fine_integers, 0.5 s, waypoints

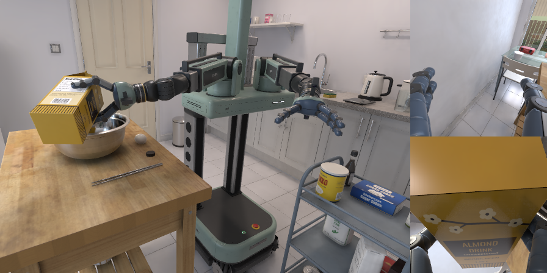R 233 -813 219, -14 -98 -12, -25 15 -96, 88, tips 0 -52 146, 12 52 146, -12 53 147. L 642 -339 208, 56 -79 -23, -81 -58 0, 126, tips 0 75 146, 12 -74 146, -12 -74 147. Camera 985 -902 386, -77 53 -36, 55 83 5
23257,-81254,21902,1447,-21623,18855,8772,0,-5231,14557,1151,5241,14647,-1152,5261,14653,64189,-33858,20799,18663,-9629,14751,12610,0,7483,14560,1151,-7413,14645,-1152,-7408,14653

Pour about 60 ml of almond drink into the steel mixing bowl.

23480,-81306,21647,-702,-21630,21023,7283,0,-1836,14097,1151,2233,14374,-1152,2143,14383,64181,-33808,20826,18656,-9624,14755,12610,0,7545,14544,1152,-7404,14652,-1151,-7399,14660
